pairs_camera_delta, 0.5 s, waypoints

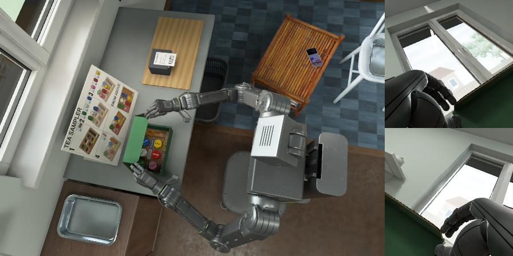R -195 -54 1153, -84 41 37, -46 -16 -87, 17, tips 13 25 103, 20 53 105, 8 55 106, -8 36 47, -18 35 43. L -236 165 1090, -69 -40 60, 41 47 78, 15, tips 13 -27 103, 19 -54 104, 3 -56 106, -9 -36 48, -18 -35 43. Base. Camera 2095, -10 -29 -95

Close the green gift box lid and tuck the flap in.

R: position x=-10 y=-42 z=+9 rotation rx=-7.5 ry=+20.8 rz=-7.8 grip=+36 thumb thumb_x=+0 thumb_y=-18 thumb_z=+1 index index_x=+0 index_y=+19 index_z=+0 middle middle_x=-2 middle_y=+18 middle_z=-1 ring ring_x=+0 ring_y=-1 ring_z=+5 little little_x=+0 little_y=-2 little_z=+5 | L: position x=-25 y=+33 z=-12 rotation rx=-0.6 ry=+23.3 rz=-4.4 grip=+37 thumb thumb_x=+0 thumb_y=+19 thumb_z=+1 index index_x=+1 index_y=-18 index_z=+1 middle middle_x=+1 middle_y=-15 middle_z=+0 ring ring_x=+0 ring_y=+1 ring_z=+6 little little_x=+1 little_y=+2 little_z=+5 | base forward=+0 left=+0 turn_left=+0.0
